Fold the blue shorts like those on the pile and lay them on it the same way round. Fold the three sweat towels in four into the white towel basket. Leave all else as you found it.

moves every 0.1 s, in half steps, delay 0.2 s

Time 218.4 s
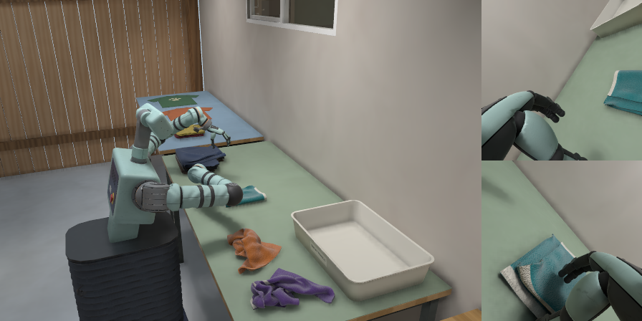C522 R475726684521597508590477538062t513502604i518577606m504576605e486685608 L469678734514599501401514499062t513498605i518424605m503423605e381673761

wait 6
R499500497
R499502497
R499504497 L500496496
R499502497m499501499
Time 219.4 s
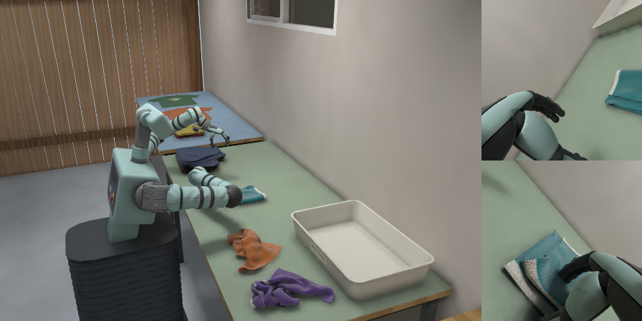C522 R475728684521597508590477537062t513502604i518577606m504576605e485686608 L468678734514599501401514497062t513498605i518424605m503423605e380672761

hold
R499502497
hold
hold
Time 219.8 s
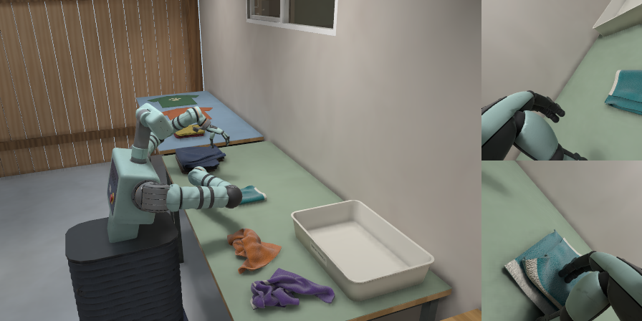C522 R475728683521598508590478537062t513502604i518577606m503577605e485686608 L468678734514599501401514497062t513498605i518424605m503423605e380672761

R499502497500500500500t500506501i500497500m500495501
R503504499500500504500t500506501
R504504500499502508500t500506500m501495501
R504504500497502507500t500504500i500497500m501495500
R504502500497500507500t500503500i500497500m500495500
R504502500t500504500i500496500m500495500
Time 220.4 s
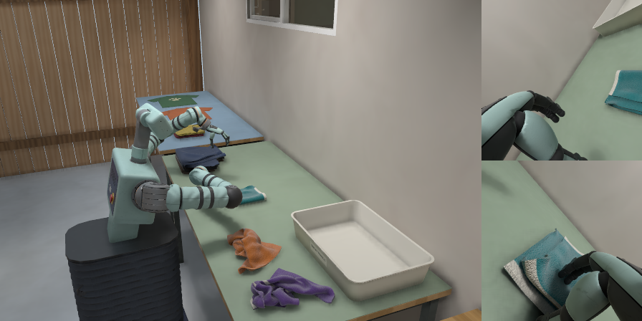C522 R475729684517598507591481537056t512505605i518575606m503574605e485687608 L468678734514599501401514497062t513498605i518424605m503423605e380672761

R503502499i500496500m500495500
R503502499499500502500i500496500m500495500
R503502499t500504500i500496500m500495500
R503502499500500500500t500504500i500495500m500495500
